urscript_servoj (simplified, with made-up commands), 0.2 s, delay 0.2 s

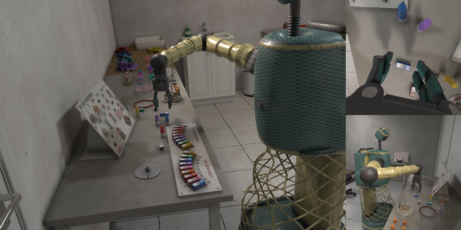R joints 120 78 62 127 96 87 -21, 551 -393 873, 0 1 -100, 93 -36 -1, 61. Torso joints 517. Base. Camera 790 1150 1449, -17 -91 -38, -97 22 -9
servoj([2.0956, 1.3596, 1.0836, 2.2155, 1.6815, 1.5218, -0.3718])
rq_move(117)
set_torso([0.517])
set_base([0.000, 0.000, 0.0000])

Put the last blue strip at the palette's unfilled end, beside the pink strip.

servoj([2.0802, 1.3706, 1.0658, 2.2073, 1.6544, 1.5022, -0.3932])
set_base([0.000, 0.000, -0.0004])
